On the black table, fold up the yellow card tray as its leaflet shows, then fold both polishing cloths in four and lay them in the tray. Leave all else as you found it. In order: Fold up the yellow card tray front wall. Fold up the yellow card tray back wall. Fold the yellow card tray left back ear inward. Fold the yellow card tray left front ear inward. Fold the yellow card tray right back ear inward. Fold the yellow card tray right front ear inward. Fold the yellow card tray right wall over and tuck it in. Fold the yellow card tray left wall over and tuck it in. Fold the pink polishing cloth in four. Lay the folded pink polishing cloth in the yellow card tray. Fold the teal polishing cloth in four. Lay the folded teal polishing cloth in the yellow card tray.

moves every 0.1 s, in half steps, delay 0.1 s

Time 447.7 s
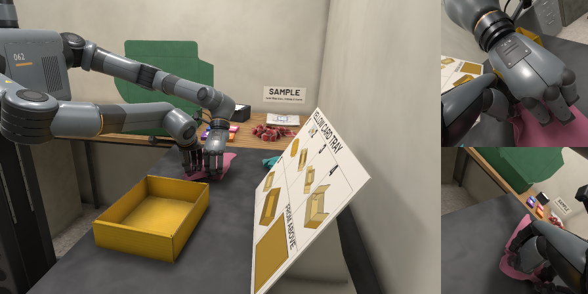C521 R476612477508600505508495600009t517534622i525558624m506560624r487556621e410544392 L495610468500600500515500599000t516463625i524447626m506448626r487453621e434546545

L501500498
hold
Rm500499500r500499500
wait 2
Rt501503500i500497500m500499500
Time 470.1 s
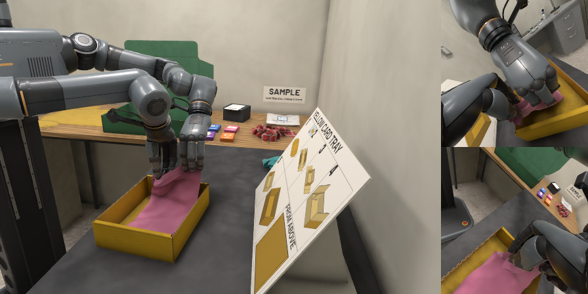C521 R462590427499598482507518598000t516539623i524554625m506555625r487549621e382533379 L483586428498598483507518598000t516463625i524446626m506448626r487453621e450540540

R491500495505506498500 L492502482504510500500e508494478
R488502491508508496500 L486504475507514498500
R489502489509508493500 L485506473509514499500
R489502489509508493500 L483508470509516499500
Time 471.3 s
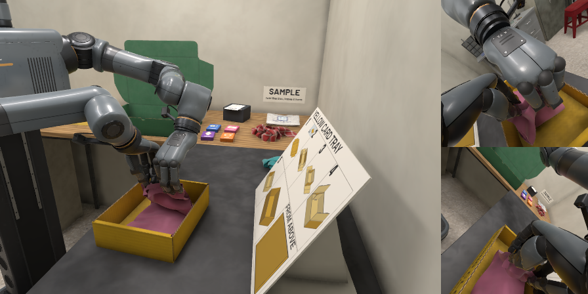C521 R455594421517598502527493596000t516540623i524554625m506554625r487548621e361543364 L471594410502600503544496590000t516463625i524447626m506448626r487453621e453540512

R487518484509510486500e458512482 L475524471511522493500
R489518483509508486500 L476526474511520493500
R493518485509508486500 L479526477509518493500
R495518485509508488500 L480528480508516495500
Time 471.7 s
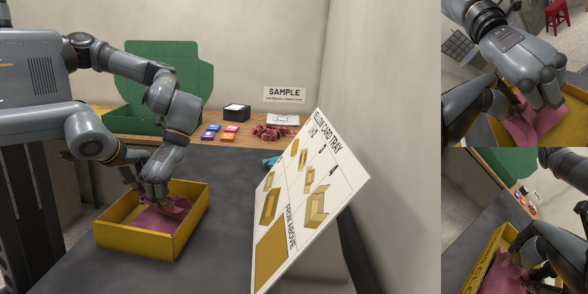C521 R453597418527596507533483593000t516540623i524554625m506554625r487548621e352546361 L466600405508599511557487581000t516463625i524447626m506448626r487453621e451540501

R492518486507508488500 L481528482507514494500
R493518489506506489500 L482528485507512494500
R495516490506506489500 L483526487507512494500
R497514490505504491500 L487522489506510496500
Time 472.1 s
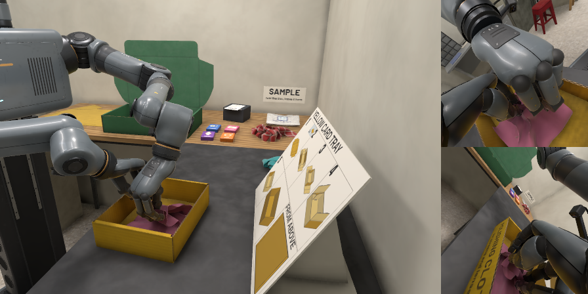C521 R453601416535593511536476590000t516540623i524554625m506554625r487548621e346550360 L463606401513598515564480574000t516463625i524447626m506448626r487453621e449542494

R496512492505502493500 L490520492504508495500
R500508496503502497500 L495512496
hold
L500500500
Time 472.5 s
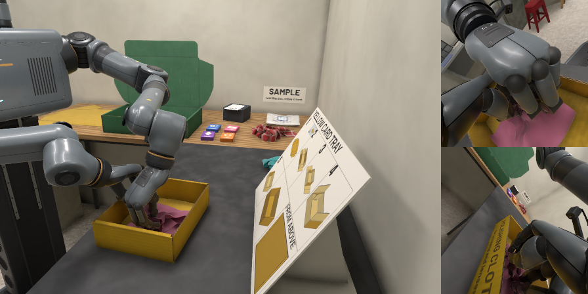C521 R452603414538592512536473589000t516540623i524554625m506554625r487548621e344551360 L461609400516597516566477571000t516463625i524447626m506448626r487453621e447542491

hold
hold
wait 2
R499498502
hold
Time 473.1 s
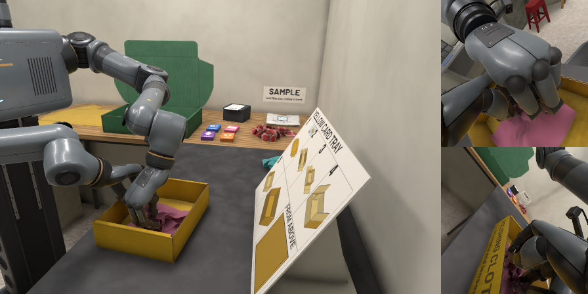C521 R452602415538592512536473589000t516540623i524554625m506554625r487548621e344551360 L461609400516597516566478571000t516463625i524447626m506448626r487453621e447542491

hold
hold
R500502500501500498500 L500504500
R500506500503500497500 L500508500
R500506500503500497500 L500508500
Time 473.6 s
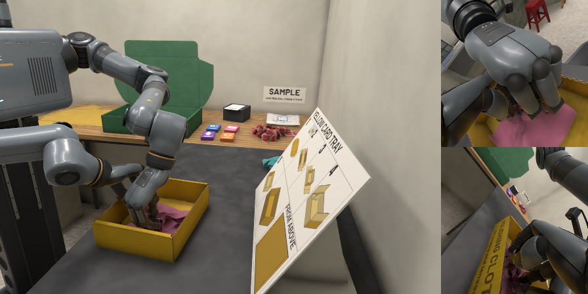C521 R452603415539591513536472589000t516540623i524554625m506554625r487548621e344552360 L461609400516597516566478571000t516463625i524447626m506448626r487453621e447543491

R500504500503502497500 L500506500
R502502501 L500506500
R500502500501500498500
hold
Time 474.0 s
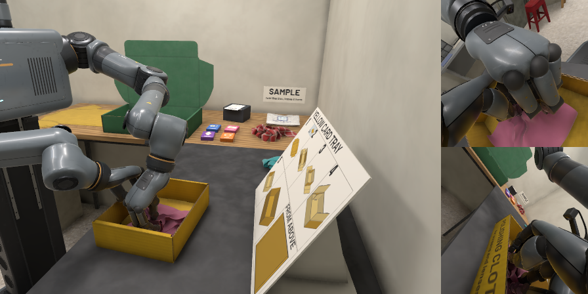C521 R453604415541590514536470588000t516540623i524554625m506554625r487548621e343553361 L462611400516597516566478571000t516463625i524447626m506448626r487453621e447543491

hold
hold
hold
L499500502
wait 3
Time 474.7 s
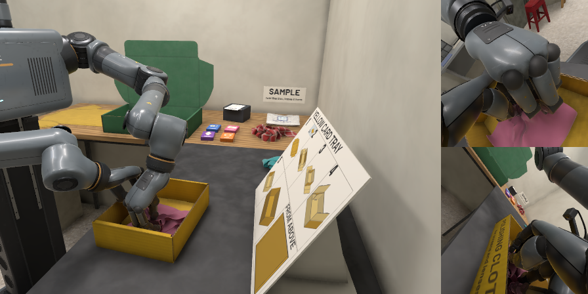C521 R453604415541590514536470588000t516540623i524554625m506554625r487548621e343553361 L461611400516597516566478571000t516463625i524447626m506448626r487453621e447543491

L501504503
L501506503e503492499
L500506500e501492496
Le500500496
hold
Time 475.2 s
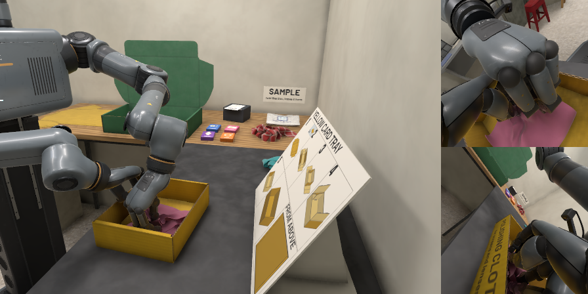C521 R453604415541590514536470588000t516540623i524554625m506554625r487548621e343553361 L462612401516597516566478571000t516463625i524447626m506448626r487453621e447542491

hold
hold
L500502500
hold
L500502500
hold
L500502500
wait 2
R502500501499500502500 L504502501500498500500
R502502501499498504500 L508502501500494500500
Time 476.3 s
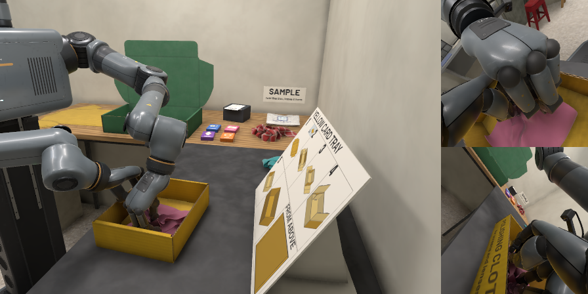C521 R453604415541590514536470588000t516540623i524554625m506554625r487548621e343553361 L462612400516597516566477571000t516463625i524447626m506448626r487453621e447543491

R502502501497496507500 L512502502500490500500
R502502501496496509500 L514502503500488500500
R504502501496498509500 L514502503500488500500
R502504501496498509500 L516502504499486502500
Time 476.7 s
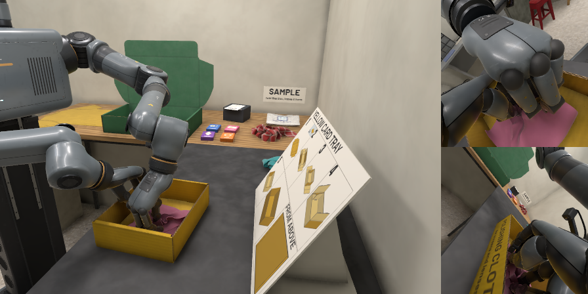C521 R453604415536592513536473590000t516540623i524554625m506554625r487548621e346552361 L464612401514597517561477576000t516463625i524447626m506448626r487453621e447543492

R502502501496496509500 L516502504500486500500
R504502501496496509500 L516502504500486500500
R504502501496496509500 L515502506500486500500
R504502500496496509500 L515502506500486500500
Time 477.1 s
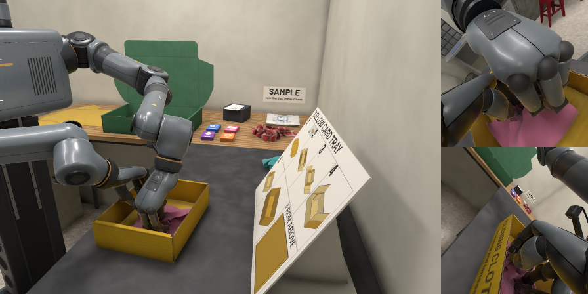C521 R453605415529595512535478591000t516540623i524554625m506554625r487548621e350550362 L467612401512598518553478582000t516463625i524447626m506448626r487453621e448543493

R504504501496498509500 L512502507500488500500
R504502501496498509500 L512502507500490500500
R502502501497498507500 L511502506500490500500
R502502501498498506500 L509502504500492500500
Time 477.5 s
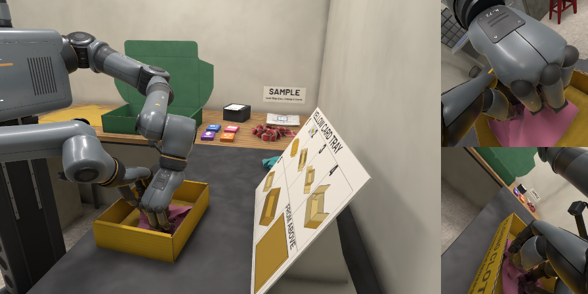C521 R454605415522597510534483592000t516540623i524554625m506554625r487548621e354549363 L469612403510598520546478586000t516463625i524447626m506448626r487453621e448543495

R502502501499498504500
hold
hold
hold
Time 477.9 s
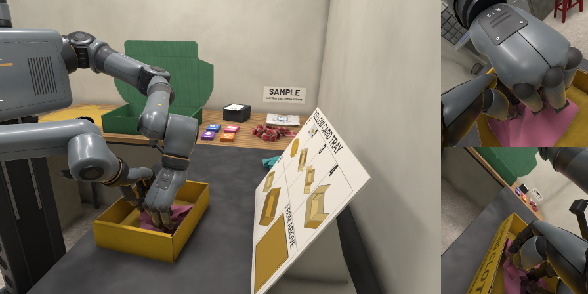C521 R454606415520598509534484593000t516540623i524554625m506554625r487548621e355549363 L470612403510598520543478587000t516463625i524447626m506448626r487453621e448543495

R500492500497502501500 L502490505497498501500
R501484503496502505500 L504476508495498502500
R502478507495502507500 L506466513492498504500
R503476510495502507500 L505462515490498505500
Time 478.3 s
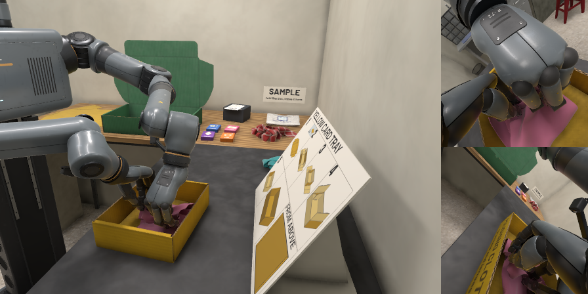C521 R454604415518598507535487593000t516540623i524554625m506554625r487548621e356547363 L470609404508598517543481588000t516463625i524447626m506448626r487453621e450542499

R504474512493502508500 L507458520490498505500
R506470517492502510500 L510458525490498505500e514484544
R510468525490502509500 L514458531489498507500
R512466530491502507500 L515458533489498507500
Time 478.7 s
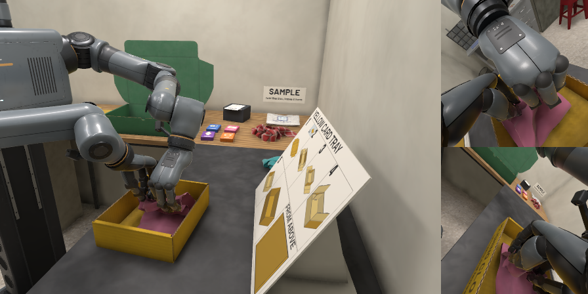C521 R455598418512599502537494593000t516540623i524554625m506554625r487548621e361543364 L472600408505599510541489590000t516463625i524447626m506448626r487453621e453540509

R513464535491502507500e534470511 L516458538489500507500
R512464537491504507500 L518458539487500506500
R513464535491504507500 L516458538490500505500
R513464535493502508500 L514458537490500505500
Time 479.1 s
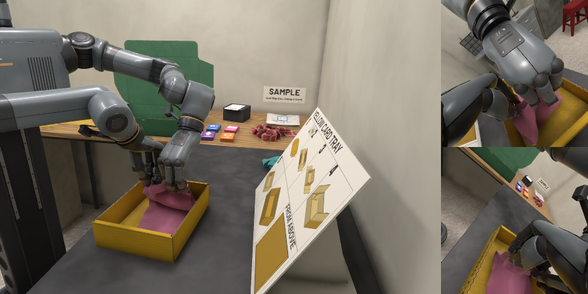C521 R457591425506600495539503592000t516540623i524554625m506554625r487548621e368537367 L476591416501600501541499591000t516463625i524447626m506448626r487453621e454538519

R511464532495502507500 L512460537492500505500
R510464531496502505500 L513462535492500505500
R510466530496502505500 L511464532492500504500
R509468527 L510468530494500504500
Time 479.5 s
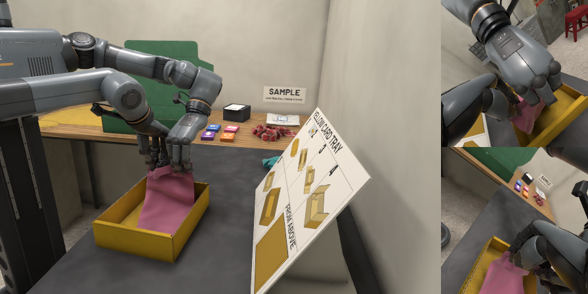C521 R459583432501600490540508591000t516540623i524554625m506554625r487548621e375533371 L478583423498600494541507591000t517463625i524447626m506448626r487453621e453536528

R508472524499500504500 L510472525497500503500
R506478517 L507478520497500503500
R505488510 L502486511497500501500
hold
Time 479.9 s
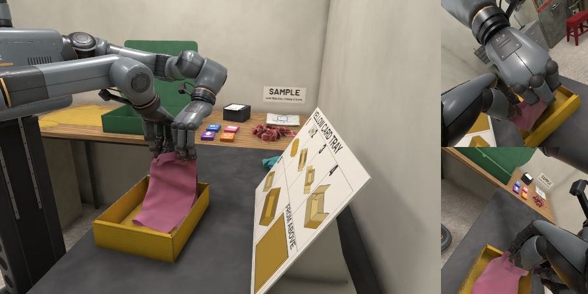C521 R461578436499599489540510591000t516540623i524554625m506554625r487548621e378531373 L480578428496599491541510591000t517463625i524447626m506448626r487453621e453535531

R498500499
hold
hold
hold
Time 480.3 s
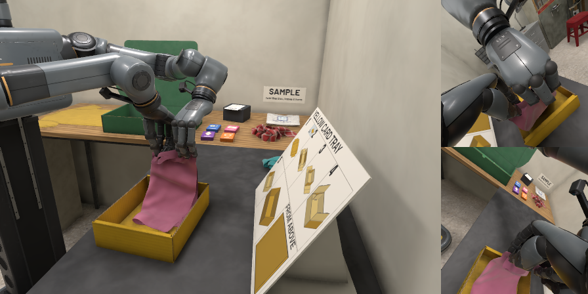C521 R461578436499599489540510591000t516540623i524554625m506554625r487548621e378531373 L480577428496599490541511591000t517463625i524447626m506448626r487453621e453535532

B500500504
L500500500 B500500516
B500500534
R500498504 L502500505 B500500551
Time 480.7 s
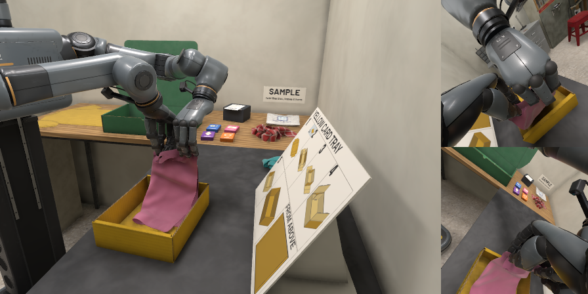C521 R463578441500599490537510593000t516540623i524554625m506554625r487548621e382531375 L482577434496599490537510592000t517463625i524447626m506448626r487453621e451535537

B500500562
R502500507 L502500507 B500500568
R499500504498500499500 B500500570
L498498499 B500500567
